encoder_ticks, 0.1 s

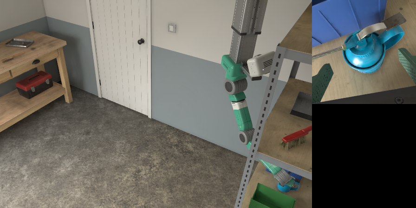R joints -19 29 8 61 35 -107 69, 439 249 107, -41 53 -74, 79 61 0, 104. Torso joints 201. Base. Camera 1525 -828 1607, -80 15 -57, 18 98 1
1837,2373,2139,2740,2446,835,2835,104,201,0,0,2048

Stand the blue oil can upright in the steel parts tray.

1831,2370,2138,2729,2446,852,2832,104,201,0,0,2048
